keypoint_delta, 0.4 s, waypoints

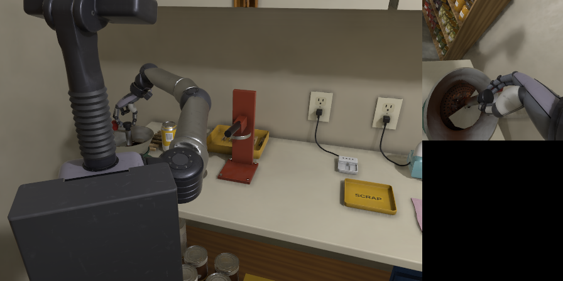R -312 485 1141, 0 100 0, -100 0 -7, 31, tips 13 18 105, 20 61 106, 5 61 106, -8 36 47. Base. Camera 671, -1 44 90, 100 2 0

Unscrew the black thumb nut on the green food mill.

R499500498490499459513499543t500498500i500502500m500502500r500499504 B500500500
